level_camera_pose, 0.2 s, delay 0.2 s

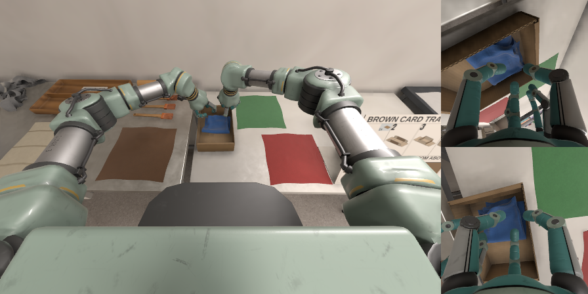R 34 519 564, -4 94 33, 74 25 -63, 36, tips 0 -26 146, 22 13 147, -22 13 147. L -61 521 554, 35 88 33, -24 -26 94, 35, tips 0 26 147, 22 -13 147, -22 -13 147. Base. Head 0 57. Camera 1421, 0 84 54, 100 0 0
R509630391496594533574525437036t500500500i500500500m500500500 L485630389535588533476474594035t500500500i500500500m500500500 B500500500 E500500

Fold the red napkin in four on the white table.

R515621386481592535551539424036i501500500 L482622385535587534476473593036
